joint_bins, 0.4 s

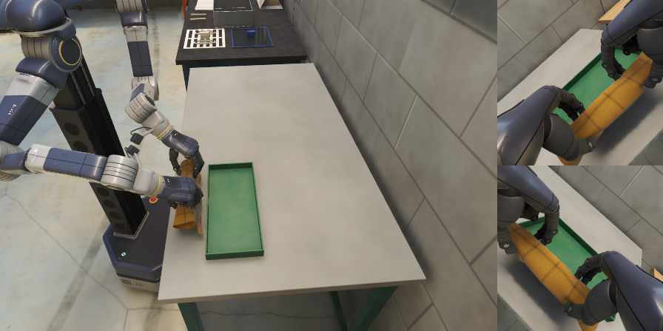R joints 97 57 -97 94 86 -56 -39, 420 -346 957, -1 12 -99, 85 52 6, 35, tips 18 19 125, 24 71 126, 7 66 126, -10 43 56, -22 42 51. L joints -69 33 6 71 -37 -80 64, 387 -224 956, 6 -10 -99, -100 0 -6, 34, tips 18 -18 125, 23 -69 126, 5 -63 126, -10 -43 56, -22 -42 51. Torso joints 703. Base. Camera 710 -865 1630, -14 72 -68, 98 19 -1

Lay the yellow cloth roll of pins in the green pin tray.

72 131 134 85 119 131 151 54 128 129 128 128 128 128 128 128 128 128 128 128 128 128 128 152 134 142 102 155 155 106 49 128 128 128 128 128 128 128 128 128 128 128 128 128 128 128 127 128 128 128
